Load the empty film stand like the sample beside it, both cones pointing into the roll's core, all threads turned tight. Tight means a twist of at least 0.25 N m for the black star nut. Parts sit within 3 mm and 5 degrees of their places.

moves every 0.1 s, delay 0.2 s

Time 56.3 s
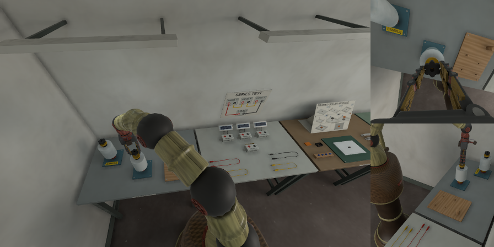C547 R414706380500600500591500541044e480582317

R501503498
R501503499
R502504499
R502504499
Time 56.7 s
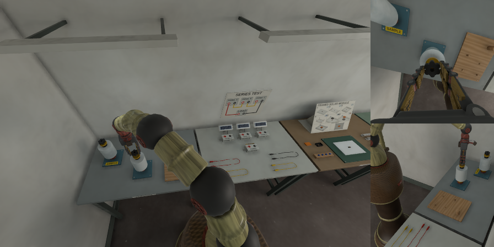C547 R414708379500600500591500541044e480583317

R502498499
hold
hold
hold
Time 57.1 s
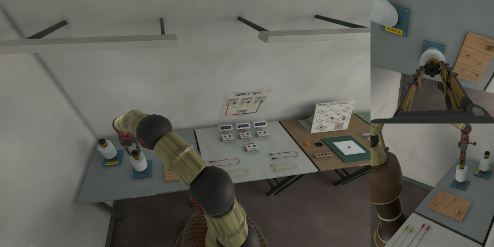C547 R413708380500600500591500541044e479583318

hold
hold
R502496499
R502494499
hold
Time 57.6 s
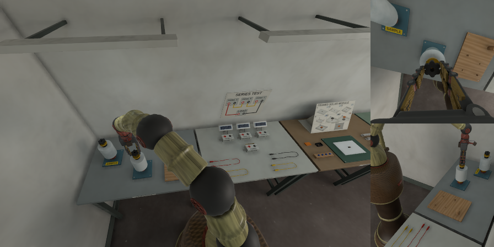C547 R414708379500600500591500541044e479583317

R501496499
R501497499
hold
hold
R502499500
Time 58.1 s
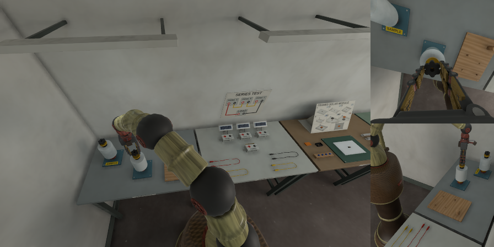C547 R414707379500600500591500541044e480583317

R503501500
hold
R502500499
R501501499
R501503499
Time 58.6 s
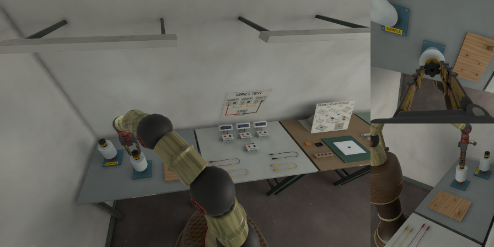C547 R414708380500600500591500541044e480583317

R501504499
R502504499
R502498499500500500500
R501498499
